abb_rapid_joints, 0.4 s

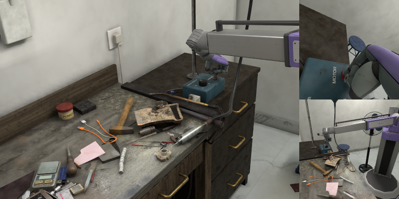R joints 63 80 315 -38 -82 106, 312 -767 36, 3 -10 -99, -95 -32 0, 0, tips 22 45 80, 18 50 119, 6 36 86, -8 32 79, -19 33 71. Torso joints 678. Camera 702 592 669, -6 -88 -46, -99 11 -7
MoveAbsJ [62.9,79.6,314.6,-38.0,-81.9,106.5], vmax, fine, tool0;
g_MoveTo 0.0;
Set_thumb [21.7,44.8,79.9];
Set_index [17.9,50.0,119.0];
Set_middle [6.3,36.0,86.3];
Set_ring [-8.5,31.7,78.6];
Set_little [-19.3,32.5,71.0];
Set_torso [677.7];

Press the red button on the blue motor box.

MoveAbsJ [62.9,79.1,315.8,-38.0,-81.5,106.8], vmax, fine, tool0;
Set_thumb [21.1,44.8,79.5];
Set_index [16.9,53.6,120.9];
Set_middle [6.5,36.0,86.6];
Set_ring [-8.4,31.6,78.4];
Set_little [-19.6,32.2,71.4];
